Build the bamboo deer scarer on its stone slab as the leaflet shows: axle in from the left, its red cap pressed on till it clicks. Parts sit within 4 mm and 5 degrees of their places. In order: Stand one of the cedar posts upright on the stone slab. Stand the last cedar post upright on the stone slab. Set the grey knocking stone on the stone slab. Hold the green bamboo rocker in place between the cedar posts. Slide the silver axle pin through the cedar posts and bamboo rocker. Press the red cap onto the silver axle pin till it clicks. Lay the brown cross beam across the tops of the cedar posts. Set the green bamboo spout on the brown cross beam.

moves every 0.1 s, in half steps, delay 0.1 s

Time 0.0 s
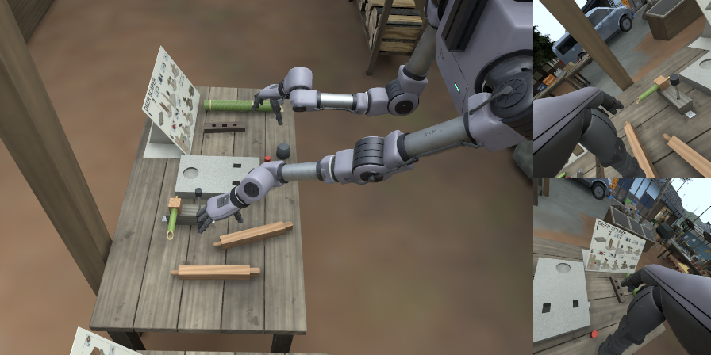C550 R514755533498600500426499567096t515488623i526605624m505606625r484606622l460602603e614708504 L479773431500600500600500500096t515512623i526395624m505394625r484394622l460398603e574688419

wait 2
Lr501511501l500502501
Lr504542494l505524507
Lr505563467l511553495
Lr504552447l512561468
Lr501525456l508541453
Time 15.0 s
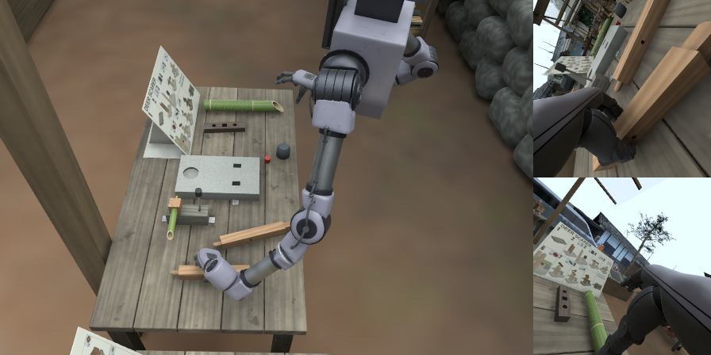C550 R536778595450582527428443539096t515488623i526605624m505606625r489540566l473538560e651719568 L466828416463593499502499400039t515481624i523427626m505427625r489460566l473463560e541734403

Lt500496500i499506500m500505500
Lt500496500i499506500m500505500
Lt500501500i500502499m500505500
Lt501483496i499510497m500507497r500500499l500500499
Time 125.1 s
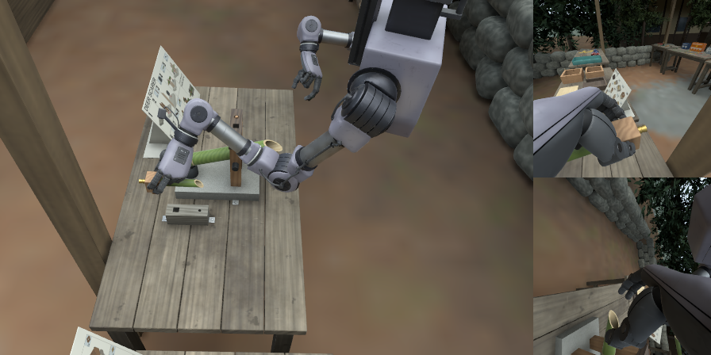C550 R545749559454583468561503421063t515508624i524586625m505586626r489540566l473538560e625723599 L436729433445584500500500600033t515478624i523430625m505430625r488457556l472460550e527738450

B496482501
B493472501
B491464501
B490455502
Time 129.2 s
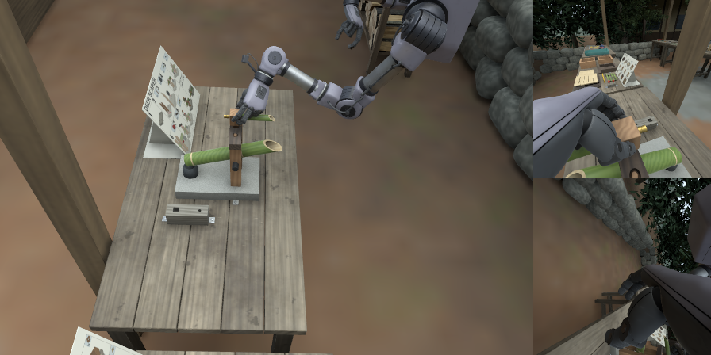C550 R596749645455583467563503422063t515508624i524586625m505586626r489540566l473538560e674723687 L488745519447585500500500600033t515478624i523430625m505430625r488457556l472460550e586741535

L500520500
L500512500
L500506500
hold
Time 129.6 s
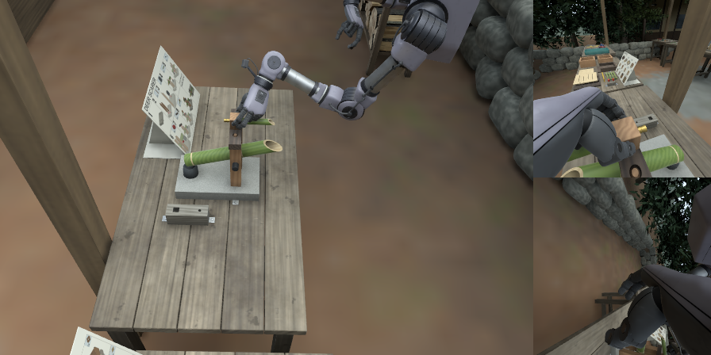C550 R596749645455583467563503422063t515508624i524586625m505586626r489540566l473538560e674723687 L487749519446584500500500600033t515478624i523430625m505430625r488457556l472460550e588742535

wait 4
Lt503466488i499518494m500518493
L502502499t501488498i500506499m500506499
Lt500501500i500499500m500500501
Lm500499500
L501502502i500499500
Lt500500499i500499500m500499499
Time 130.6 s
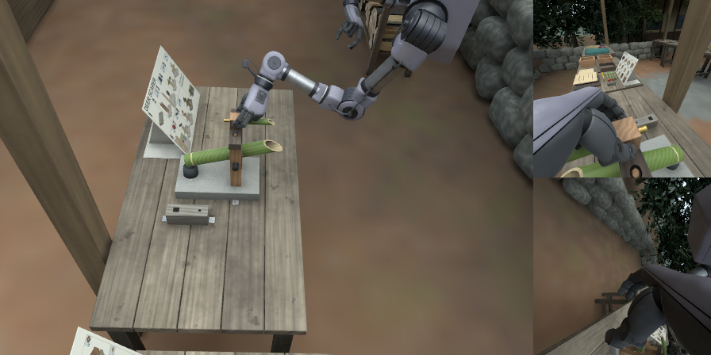C550 R596749645455583467563503422063t515508624i524586625m505586626r489540566l473538560e674723687 L488749519446584500500500600038t515481625i523428625m505429626r488457556l472460550e588742534

Lt500502500i500497500m500497500
Lt500506500i501493500m500493500r500501503l500501503
Lt500508500i501490500m500490500r500501505l501502505
L500496500t500508500i501489500m500489500r500501506l501503506
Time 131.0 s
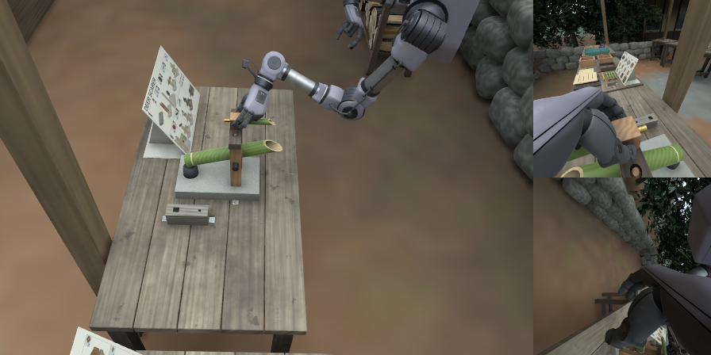C550 R596749645455583467563503422063t515508624i524586625m505586626r489540566l473538560e674723687 L488750519447585500500500600043t515483624i523425625m505425625r488458556l472460551e588742535

L503486501t500506500r500501506l500502505
L507474500t500503500i500497500m500497500r500501505l500500504
L512460500t500501500r500501504
L518448499i500501500m500501500l500500502
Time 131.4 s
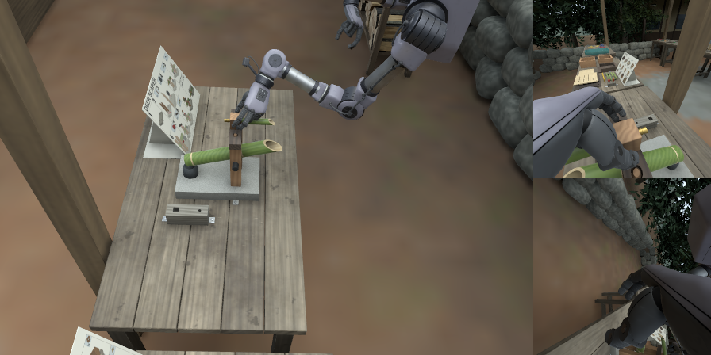C550 R596749645455583467563503422063t515508624i524586625m505586626r489540566l473538560e674723687 L488748519447585500501500600061t515491624i524415625m505415625r489459563l473463557e587741535

L531440498
L546440499
L560448500
L558462501
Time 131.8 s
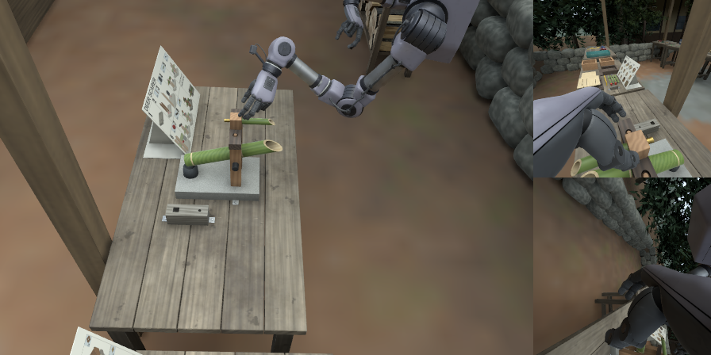C550 R596749645455583467563503422063t515508624i524586625m505586626r489540566l473538560e674723687 L495734519446584500501500600061t515491624i524415625m505416625r489460566l473463559e587741538

L532482500
L509494499
hold
hold
